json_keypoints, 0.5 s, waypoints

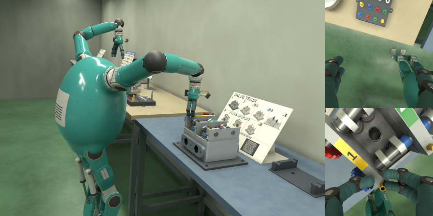R 296 -481 1033, 0 0 -100, -79 -62 0, 14, tips 0 -16 129, 12 15 131, -12 17 131. L 337 428 1256, 0 0 -100, 0 -100 0, 126, tips 0 75 145, 12 -74 147, -12 -74 147. Base. Camera -638 -1468 1400, 58 78 -24, 81 -59 7
{"right": {"points": [296.4, -480.5, 1152.5, 309.7, -470.2, 1032.5, 282.7, -491.4, 1032.6], "thumb": [0.0, -15.7, 129.3], "index": [11.5, 15.0, 130.7], "middle": [-11.5, 16.6, 131.5]}, "left": {"points": [336.7, 428.5, 1375.8, 337.1, 355.4, 1255.9, 337.0, 501.5, 1255.8], "thumb": [0.0, 75.1, 145.5], "index": [11.5, -74.0, 146.6], "middle": [-11.5, -74.0, 146.5]}, "base": [0.0, 0.0, 0.000]}

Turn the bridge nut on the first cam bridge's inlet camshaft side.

{"right": {"points": [276.9, -459.8, 1152.3, 290.2, -450.0, 1032.3, 264.2, -470.3, 1032.3], "thumb": [0.0, -15.7, 129.1], "index": [11.5, 15.4, 131.0], "middle": [-11.5, 12.6, 128.8]}, "left": {"points": [336.8, 429.8, 1375.4, 337.2, 356.5, 1255.5, 337.1, 502.6, 1255.2]}, "base": [0.4, -0.1, 0.001]}
